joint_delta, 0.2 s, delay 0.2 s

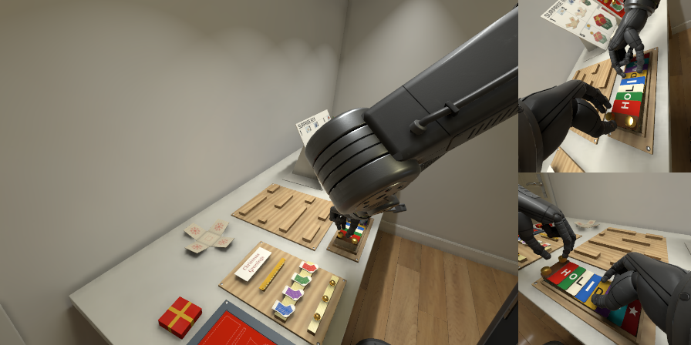R joints 1 45 -59 90 6 1 76, 320 -119 835, -9 64 -77, 99 16 2, 15, tips 14 20 105, 13 58 105, 5 36 62, -8 34 55, -17 33 50. L joints 49 26 -116 101 -5 -45 79, 329 -6 864, 2 -2 -100, -70 72 -3, 22, tips 13 -22 104, 20 -56 105, 5 -56 105, -8 -34 54, -18 -33 49. Torso joints 931. Base. Camera 236 597 1296, 49 -76 -42, -84 -55 2

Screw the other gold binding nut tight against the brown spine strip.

R493492507490494504494505t489494499i499501500m499500500r500500500l500500500 L478491518474487484523501t501500500i500501500m500500500r499500502l501500500
